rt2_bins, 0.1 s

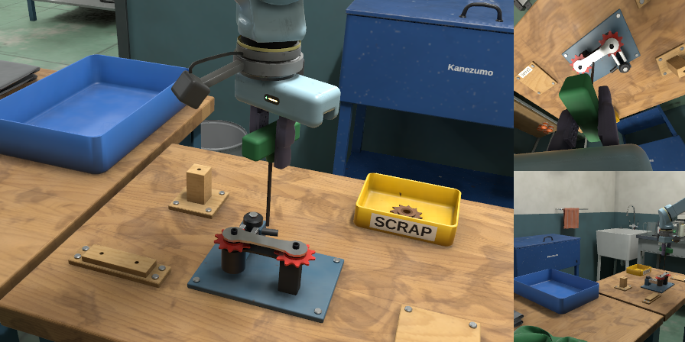R 525 -269 989, 0 1 -100, 36 93 0, 21. Camera -14 -439 1272, 83 27 -48, 33 -94 4

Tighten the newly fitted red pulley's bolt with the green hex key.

0 127 125 128 128 128 168 255
